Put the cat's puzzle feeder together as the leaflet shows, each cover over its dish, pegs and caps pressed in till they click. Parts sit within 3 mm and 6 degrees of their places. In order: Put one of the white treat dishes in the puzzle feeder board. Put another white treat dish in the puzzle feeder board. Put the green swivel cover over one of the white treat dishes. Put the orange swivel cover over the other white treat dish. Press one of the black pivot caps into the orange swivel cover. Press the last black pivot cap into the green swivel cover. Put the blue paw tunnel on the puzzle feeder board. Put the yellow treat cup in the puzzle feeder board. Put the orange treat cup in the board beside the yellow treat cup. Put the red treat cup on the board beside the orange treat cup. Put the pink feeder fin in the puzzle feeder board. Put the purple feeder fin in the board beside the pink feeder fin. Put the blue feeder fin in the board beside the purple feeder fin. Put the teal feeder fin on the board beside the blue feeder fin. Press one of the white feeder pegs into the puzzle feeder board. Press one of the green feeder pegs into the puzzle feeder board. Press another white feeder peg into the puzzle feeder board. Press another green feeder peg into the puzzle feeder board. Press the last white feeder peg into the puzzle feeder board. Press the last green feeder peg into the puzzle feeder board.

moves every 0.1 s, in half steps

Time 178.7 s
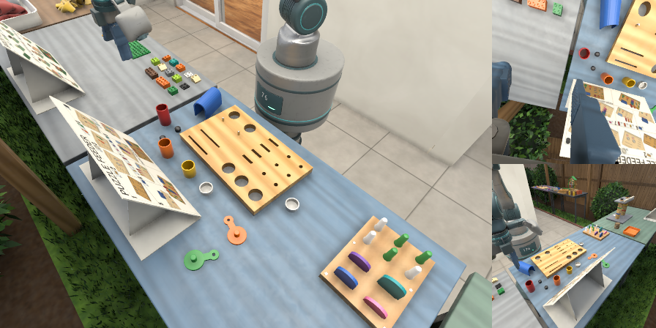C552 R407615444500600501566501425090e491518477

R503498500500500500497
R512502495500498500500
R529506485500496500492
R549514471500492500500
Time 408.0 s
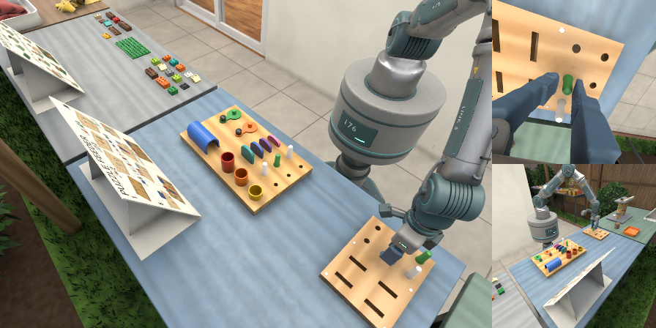C552 R591671319504600502575496566027e604536381

R499508499
hold
R500498503
R500498503500500500482
hold
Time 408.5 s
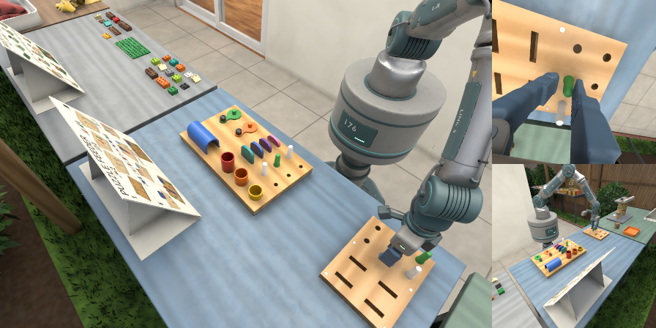C552 R590672319504600502575496566027e603537380

hold
R500496503
hold
hold
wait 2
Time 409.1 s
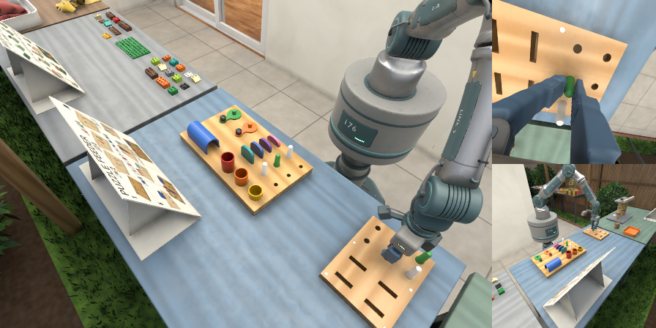C552 R590672319504600502575496566015e603537380

R500476503
R499454504
R489444512
R473448524
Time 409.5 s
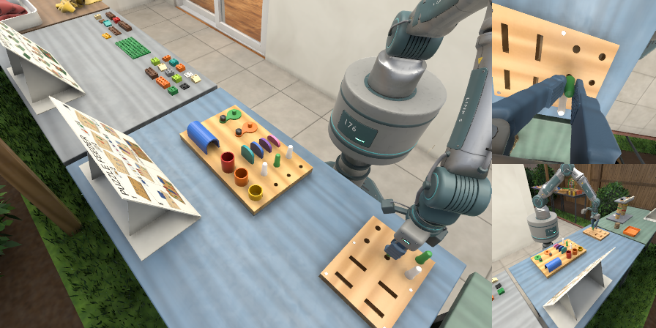C552 R590665320504600502575496566015e604533384

R450456541
R430464558
R415476571
R408484579
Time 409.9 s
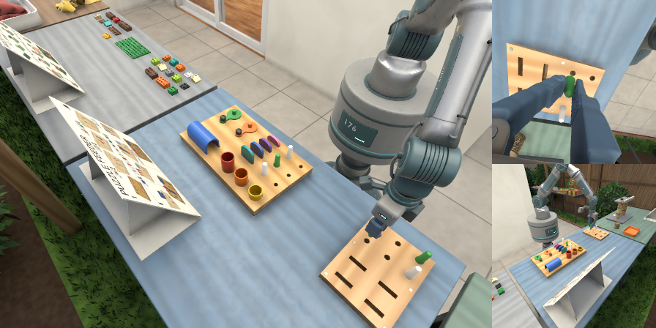C552 R576658331504600501575496566015e597526393

R404488580
R402490579
R404494580501498501500
R404494580
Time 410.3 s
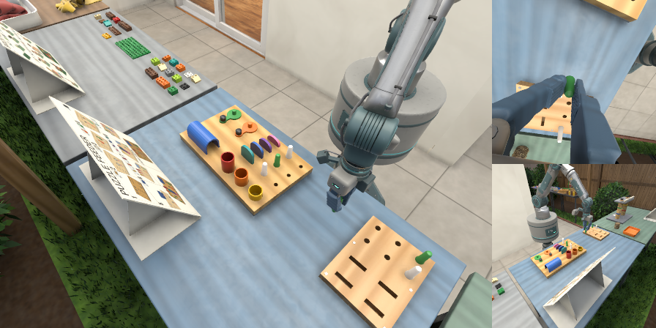C552 R555656348505600501574495567015e588523402

R406494580
R409496576
R417500568
R425502562
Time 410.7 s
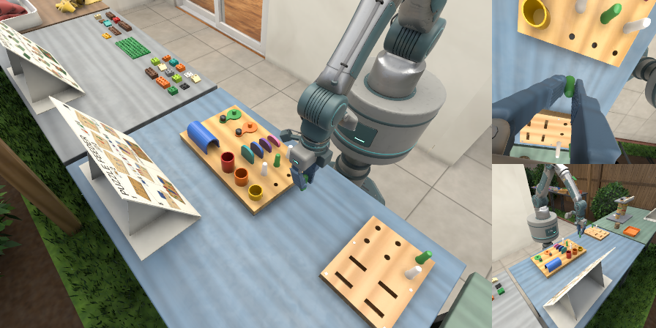C552 R538656362505600501574495567015e578522410

R436508553
R447514544
R462520533
R474524522
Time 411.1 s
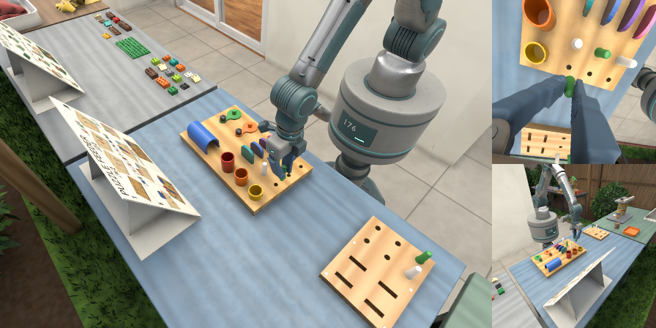C552 R524659373505600502574495567015e571525413

R488524510
R496520504
R501512501
R501504501
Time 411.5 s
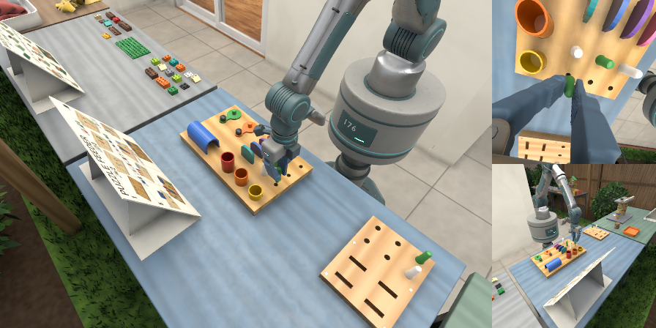C552 R523664374504600502574495567015e568527412

R501500501
hold
hold
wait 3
R503498500
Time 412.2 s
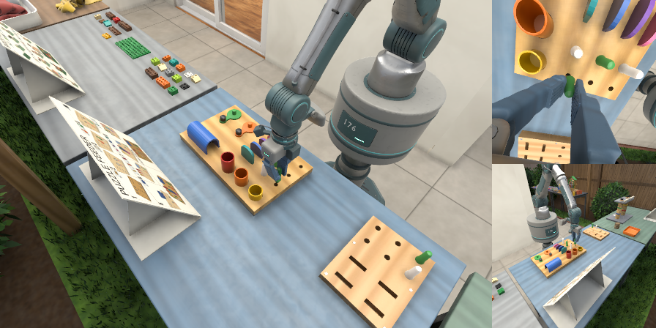C552 R523664374504600502574495567015e568527412

hold
R503498500
hold
hold
R497498500
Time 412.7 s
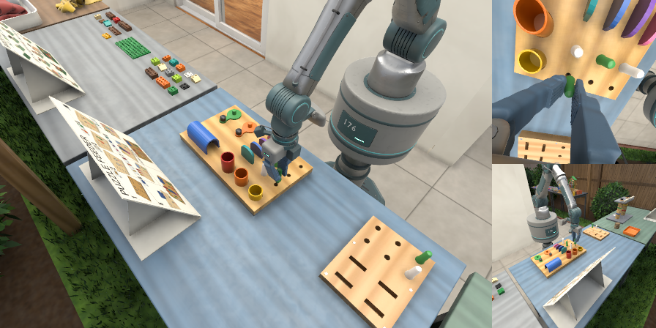C552 R523664374504600502574495567015e568527412

R493500499500502500500
R496504499
R500506500
R503506503
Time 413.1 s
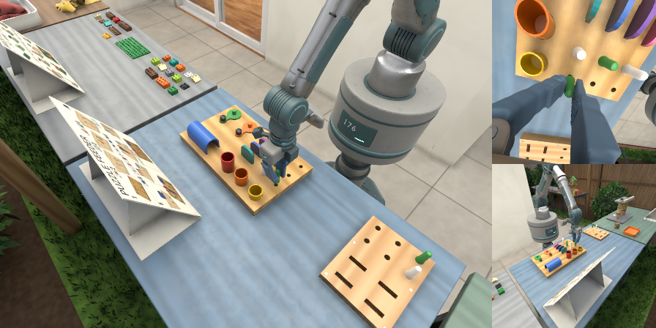C552 R522665374504600502575495566015e567528412

R503504503
R501504501
R501506501
R501510501
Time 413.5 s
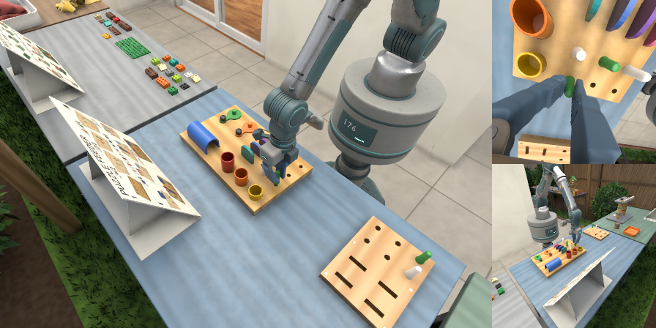C552 R522667374504600502575495566015e567529411

R501512501
R501514501
R501516501
R501516501
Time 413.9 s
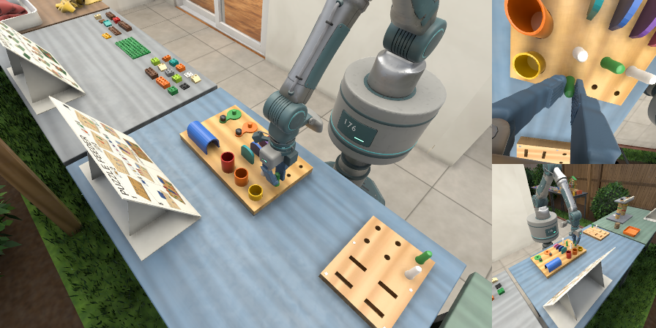C552 R522669374504600502575495566015e565531410

R501518501
hold
hold
R500502503
R500494503
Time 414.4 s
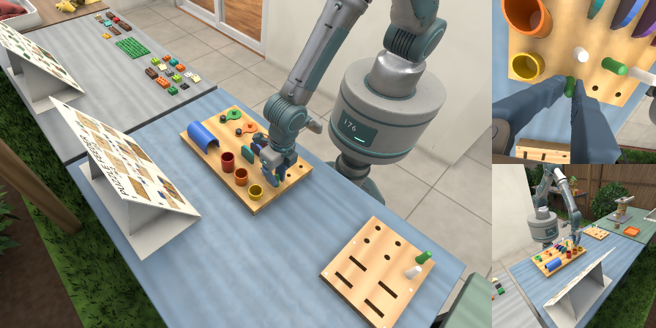C552 R522671374504600502575496567015e565531410

hold
hold
R503494503501500501510
R503494503501500501508
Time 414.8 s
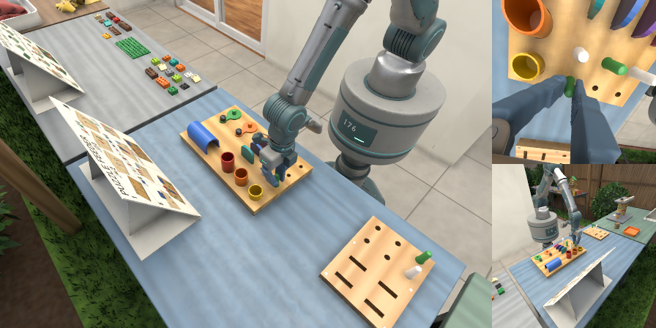C552 R522670374504600502575495567015e565531410

hold
hold
hold
R501496501
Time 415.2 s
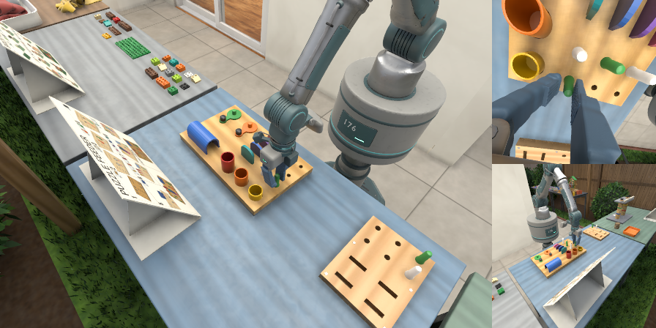C552 R522670374504600503575495566023e565531410

R501492501
R501482501
R501472501
R503460503
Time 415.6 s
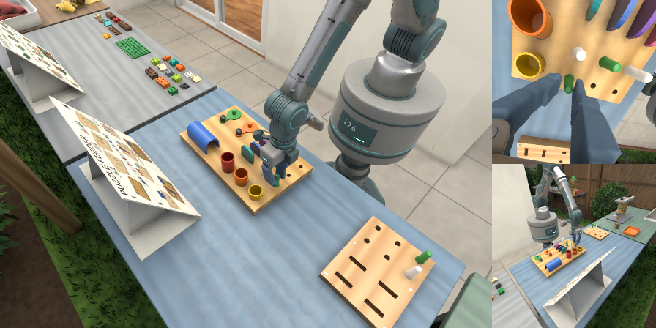C552 R522667374504600503575495566023e567529411

R503452500
R514448491
R528450477500500500503
R554460457
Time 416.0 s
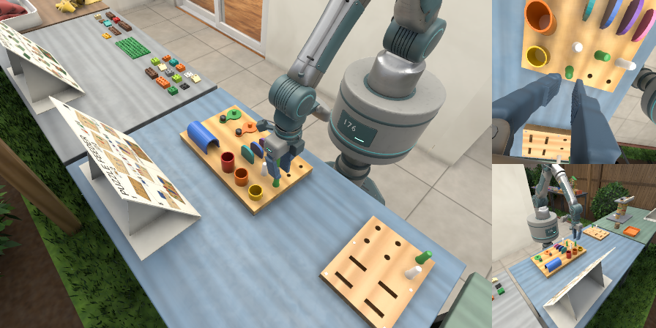C552 R525657372504600503575495566023e573524413

R575470441
R591480428
R598488424
R599494422
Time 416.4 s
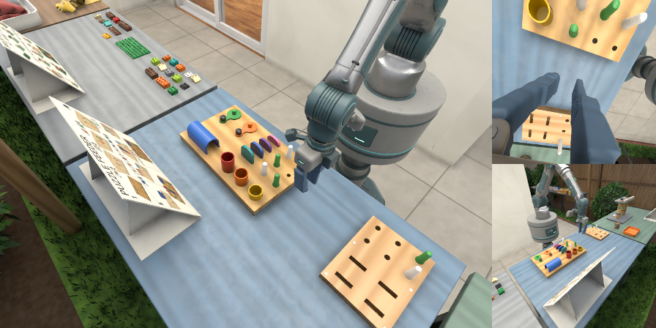C552 R542652357503600503575495566026e583521408

R599496422
R600498421
R600498421
R597498421
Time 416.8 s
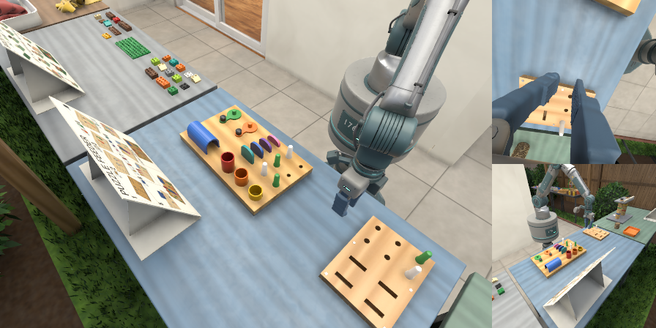C552 R563652340503600503575496566026e593522400

R597498421
R595500424
R592500427
R584502433
